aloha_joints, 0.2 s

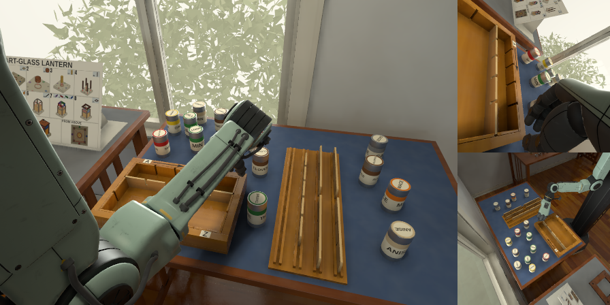R joints 9 -4 103 30 -68 -79, 545 26 119, 31 -16 -94, 51 86 2, 14, tips 19 39 149, 31 72 150, 9 73 150, -14 48 80. Torso joints 819. Base. Camera 18 -219 622, 71 36 -61, 43 -90 -3
[0.149, -0.072, 1.792, 0.526, -1.188, -1.373, 0.12, 0.019, 0.039, 0.149, 0.031, 0.072, 0.150, 0.009, 0.073, 0.150, -0.014, 0.048, 0.080, 0.819, 0.000, 0.000, 0.000]

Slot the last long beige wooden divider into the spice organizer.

[0.267, 0.025, 1.682, 0.636, -1.333, -1.628, 0.13, 0.019, 0.039, 0.149, 0.031, 0.072, 0.150, 0.009, 0.073, 0.150, -0.014, 0.048, 0.080, 0.819, 0.000, 0.000, 0.000]
